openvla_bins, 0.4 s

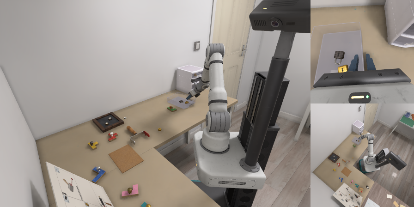R 297 -51 1515, -41 49 77, 72 -34 60, 22. Base. Camera 1489, -4 -89 -46

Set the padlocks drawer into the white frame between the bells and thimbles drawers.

128 129 129 128 128 128 1 128 128 128
